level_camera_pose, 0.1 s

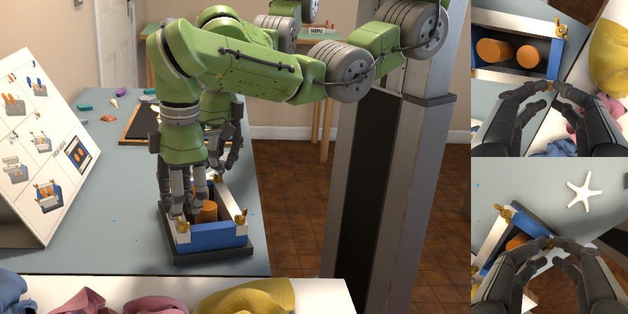R -23 399 872, 0 100 0, 57 0 82, 7, tips 19 -11 146, 18 12 147, -18 12 146, -18 -12 147. L -75 397 691, 1 100 0, 41 0 -91, 7, tips 18 12 147, 18 -11 146, -18 -12 146, -18 11 146. Base. Camera 500, 1 40 91, 100 -3 0
R494600468500600500557500582007t500500500i500500500m500500500r500500500 L481599423501600500541500409007t500500500i500500500m500500500r500500500 B500500500

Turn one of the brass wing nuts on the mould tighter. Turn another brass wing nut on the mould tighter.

R494600468500600500558500582007r500499500 L481600423500600500540500409007m500499500
